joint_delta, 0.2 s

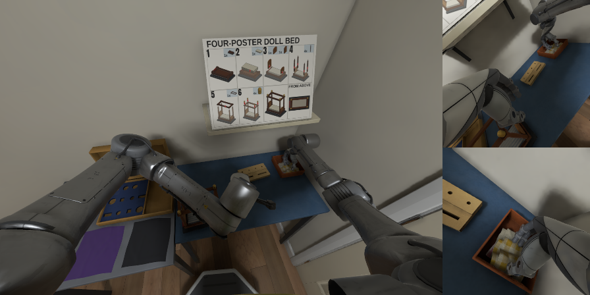R joints 35 34 -19 54 41 -68 -3, 684 -469 43, -35 -6 -93, 93 10 -35, 47, tips 13 19 134, 26 82 135, 7 83 135, -11 44 71. L joints 71 17 -96 129 27 -101 116, 415 -104 232, 0 0 -100, -98 20 0, 32, tips 15 -27 134, 25 -75 135, 7 -75 135, -11 -43 72. Torso joints 862. Base. Head -4 45. Camera 138 -8 783, 70 -5 -71, -7 -100 0

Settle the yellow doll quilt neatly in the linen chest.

R498499499498497507500503t500498500i500502500m500501500r500500500 L500500500500500500500501t500500500i500501500m500501500r500500500 B500500500
